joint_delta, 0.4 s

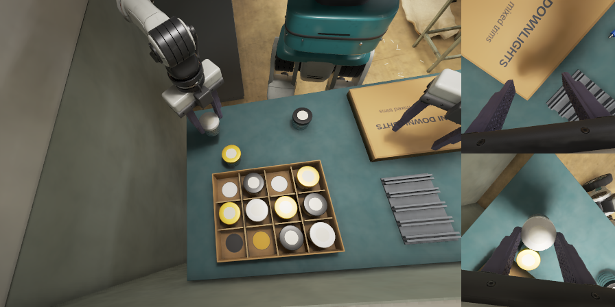R joints 82 60 -75 110 -91 99 -7, 429 -288 926, 0 0 -100, -83 56 0, 56. L joints 89 60 -87 125 -90 91 42, 368 232 905, 1 -1 -100, 40 92 0, 80. Torso joints 330. Base. Camera 691 -84 1425, -33 -22 -92, -24 96 -14

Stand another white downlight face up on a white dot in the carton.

R512418496408481509470491 L482757519602509502352500 B500500500
